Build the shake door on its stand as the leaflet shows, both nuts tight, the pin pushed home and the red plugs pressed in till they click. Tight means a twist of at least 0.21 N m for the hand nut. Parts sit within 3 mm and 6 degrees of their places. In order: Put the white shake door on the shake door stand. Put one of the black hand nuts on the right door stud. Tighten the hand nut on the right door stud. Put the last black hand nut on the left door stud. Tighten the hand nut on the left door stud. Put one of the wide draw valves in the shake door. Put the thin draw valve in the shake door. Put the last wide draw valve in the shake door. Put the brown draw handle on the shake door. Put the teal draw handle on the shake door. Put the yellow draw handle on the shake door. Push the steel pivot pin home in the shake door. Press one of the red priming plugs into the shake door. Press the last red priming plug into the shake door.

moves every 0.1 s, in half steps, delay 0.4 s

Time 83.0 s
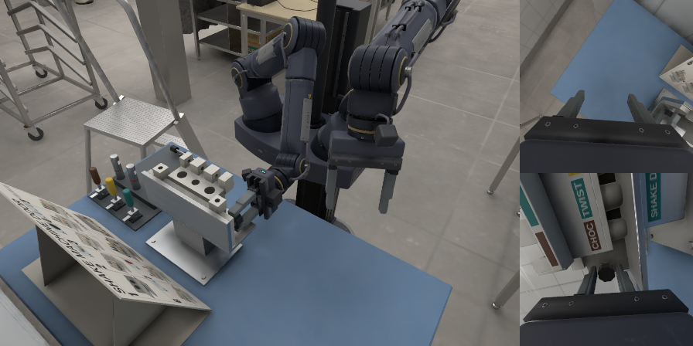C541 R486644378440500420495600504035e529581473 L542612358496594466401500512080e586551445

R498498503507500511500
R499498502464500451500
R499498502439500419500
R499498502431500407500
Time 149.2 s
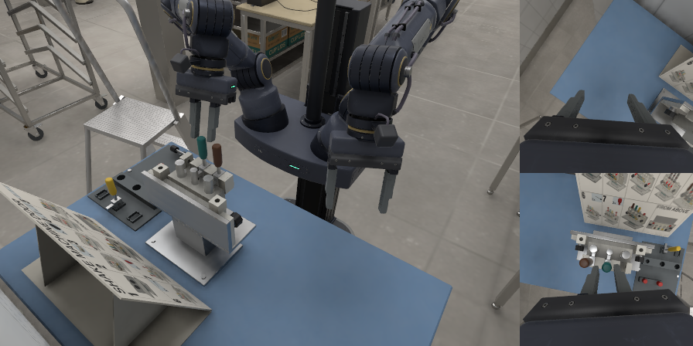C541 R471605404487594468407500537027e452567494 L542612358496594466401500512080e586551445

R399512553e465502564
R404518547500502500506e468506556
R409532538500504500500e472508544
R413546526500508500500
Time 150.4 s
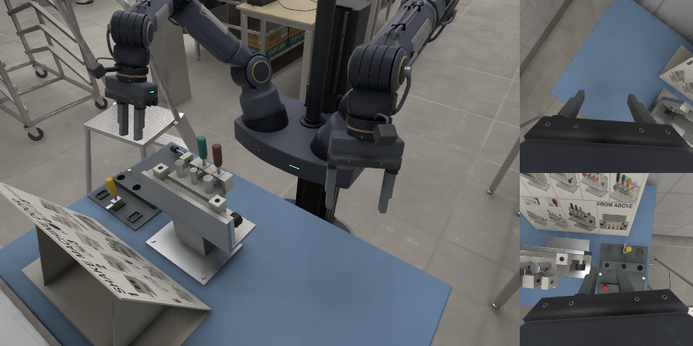C541 R423622422484594470412501547033e438568518 L542612359496594466401500512080e586551445

R453556498499510502500
R470538499499506502500
R487516500
R497504500500502500500
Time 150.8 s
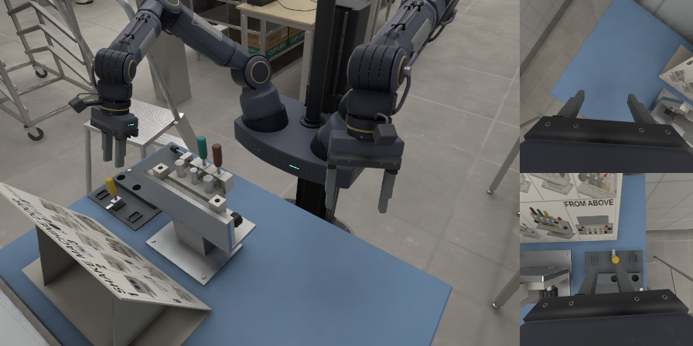C541 R407642420481594472418500557033e430577514 L542612359496594466401500512080e586551445

hold
hold
hold
hold
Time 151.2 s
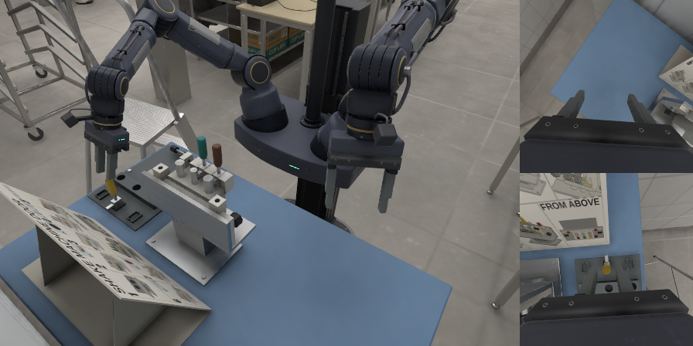C541 R403648420480594473420500560033e429580512 L542612359496594466401500512080e586551445

R503496500
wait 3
R503514502
R502532504
R500546503499500502500e487518497
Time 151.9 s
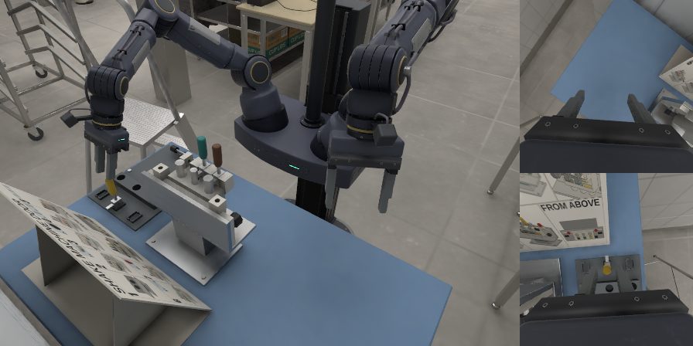C541 R403647420480594473420500560033e429579512 L542612359496594466401500512080e586551445

R500548503
R500536503
R502522504
R502508501
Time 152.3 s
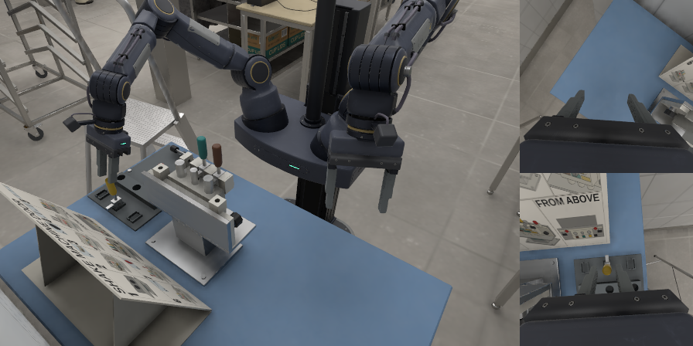C541 R403653420479594472420500560033e428581512 L542612359496594466401500512080e586551445

R502502501
hold
R502498501500500500467
hold
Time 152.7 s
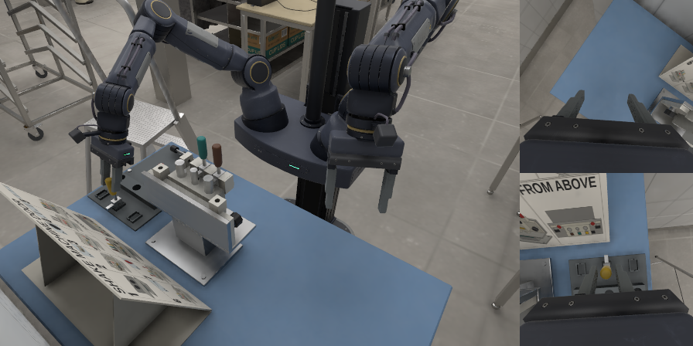C541 R403659420479594472420500560033e427583511 L542612359496594466401500512080e586551445

hold
hold
hold
hold
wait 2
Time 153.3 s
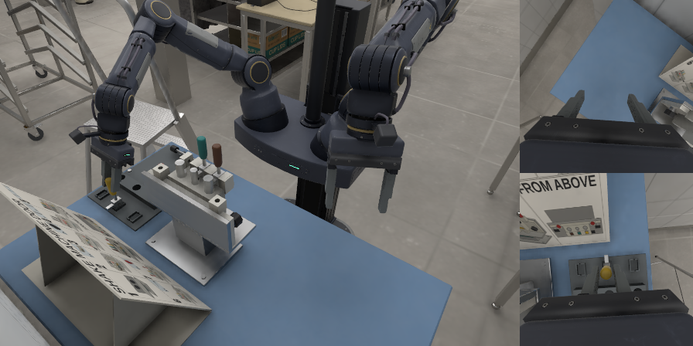C541 R403659420479594472420500560019e427583511 L542612359496594466401500512080e586551445

R502486501
R502470504
R508442509
R513420516
R524406524e522464527
R535408527
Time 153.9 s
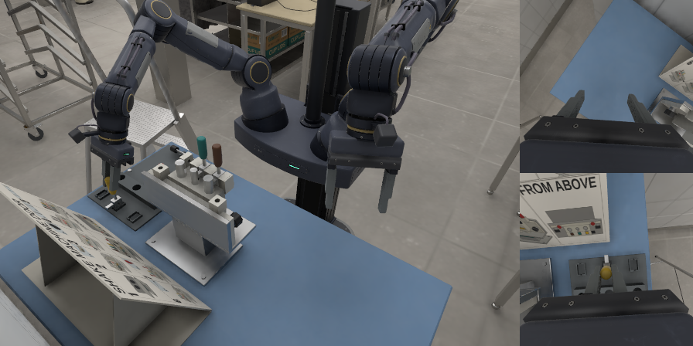C541 R403657420479594472420500560018e427583511 L542612359496594466401500512080e586551445

R552416528
R570428527
R586438527
R591444526
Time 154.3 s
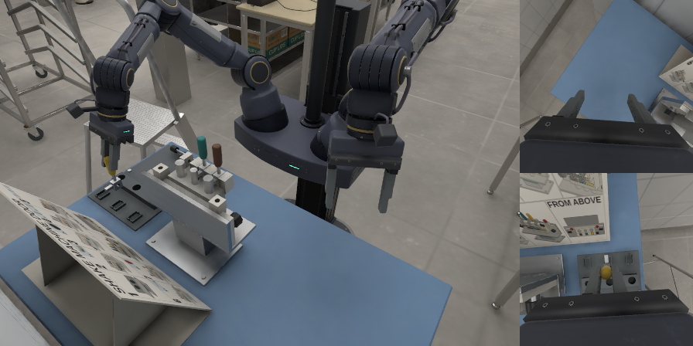C541 R408639424479594472420500560018e432574518 L542612359496594466401500512080e586551445

R595446524
R598446524
R596452520e528478512
R595458512
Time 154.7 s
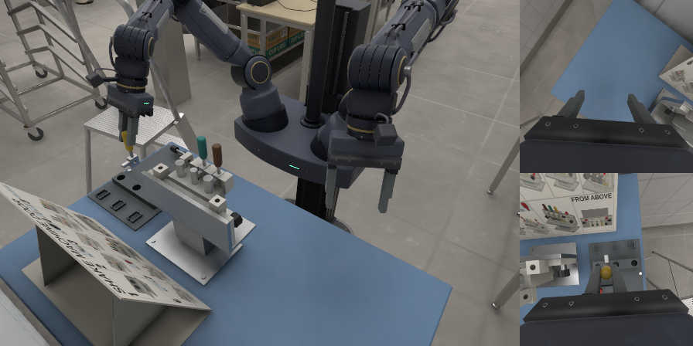C541 R421627429479594472420500560018e438567522 L542612359496594466401500512080e586551445

R593466495
R597474477
R597486462
R591494452
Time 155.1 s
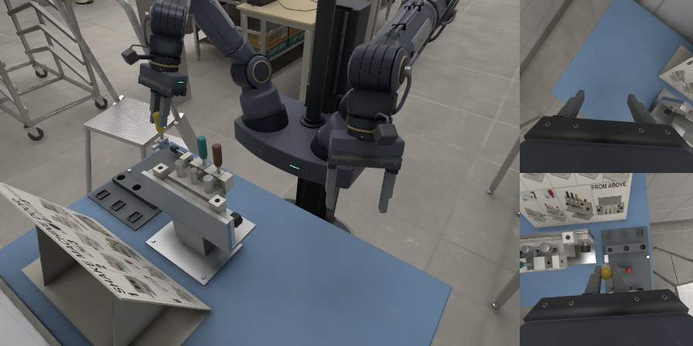C541 R444616433479594472420500560018e448559527 L542612359496594466401500512080e586551445

R571498449
R544498454
R512500459e497518449
R489502466
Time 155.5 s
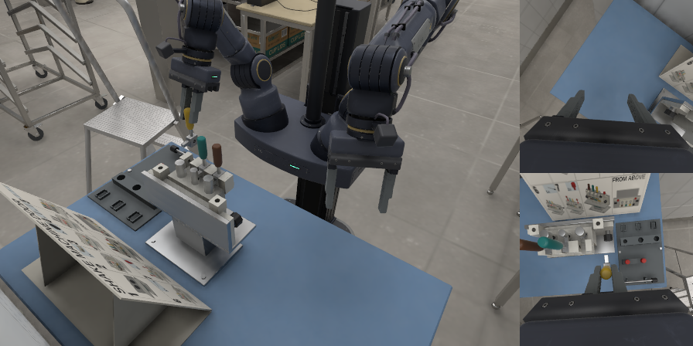C541 R461612427479594472420500560018e450559520 L542612359496594466401500512080e586551445

R480502477
R486500486
hold
hold
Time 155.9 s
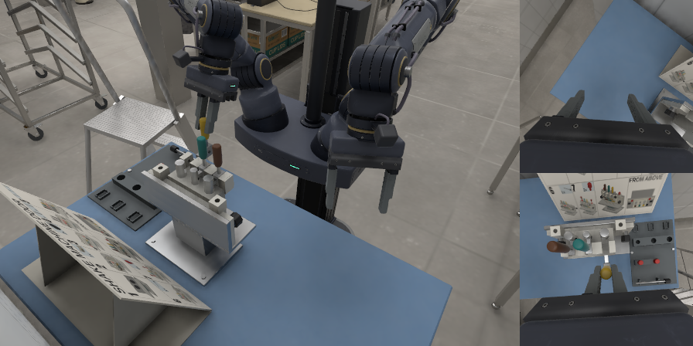C541 R468612417479594473420500560018e451562507 L542612358496594466401500512080e586551445

R500498503
hold
hold
hold
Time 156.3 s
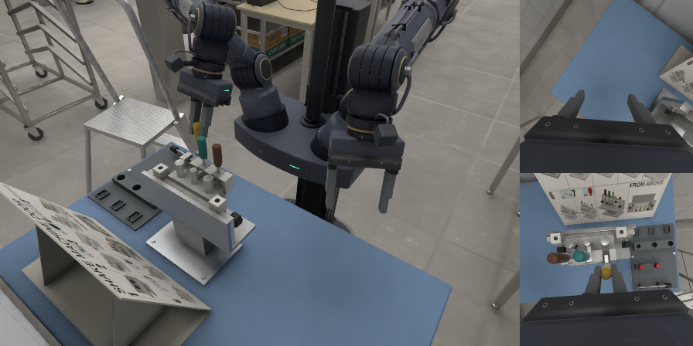C541 R466613414479594472420500560018e450563504 L542612358496594466401500512080e586551445

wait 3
R499500502
R496500499
R494500498
R494500495
R494500495
R493498492
R500498503
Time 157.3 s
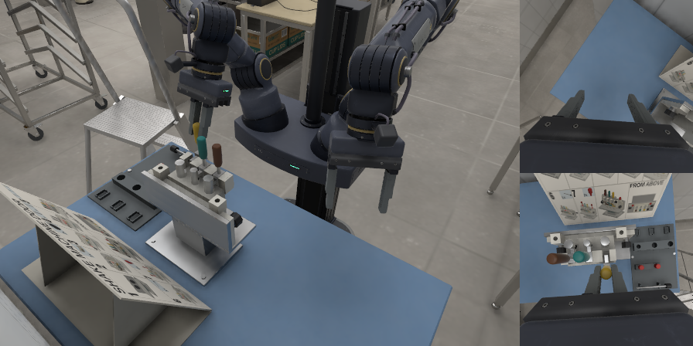C541 R465613414479594472420500560018e450563503 L542612358496594466401500512080e586551445

hold
hold
hold
hold
